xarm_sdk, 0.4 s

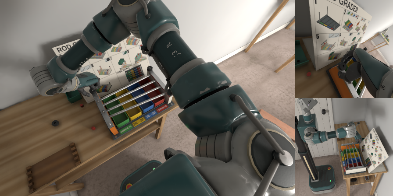R 536 -1 136, 0 0 -100, 54 -84 0, 33, tips 16 23 124, 24 70 125, 6 71 125, -10 42 60, -22 40 55. Base. Head -32 59. Camera 112 -37 628, 44 -28 -85, -53 -85 0
arm.set_servo_cartesian([536.3, -1.1, 135.5, 180.0, -0.1, 32.7])
arm.set_gripper_position(291)
arm.move_thumb(15.9, 22.8, 124.4)
arm.move_index(23.8, 70.4, 124.9)
arm.move_middle(6.2, 71.0, 125.4)
arm.move_ring(-9.6, 41.8, 59.9)
arm.move_little(-22.2, 40.5, 54.7)
base.move(0.0, 0.0, 0.0)
head.move(-32.0, 58.6)

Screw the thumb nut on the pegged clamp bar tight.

arm.set_servo_cartesian([536.8, -2.6, 135.2, 180.2, 0.0, 83.8])
arm.set_gripper_position(297)
arm.move_thumb(15.4, 22.3, 124.4)
arm.move_index(23.7, 70.4, 124.8)
arm.move_middle(6.2, 70.8, 125.3)
arm.move_ring(-9.6, 41.8, 62.7)
arm.move_little(-21.1, 38.6, 58.2)
base.move(0.2, -0.1, 0.0)
